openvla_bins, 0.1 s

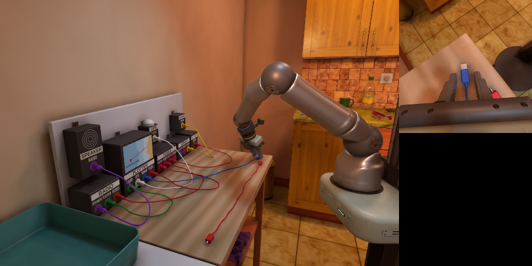R 282 107 1243, 42 75 50, 57 21 -79, 31. Base. Camera 454, -1 -97 -26

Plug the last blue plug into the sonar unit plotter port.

128 129 128 128 128 128 72 128 128 128
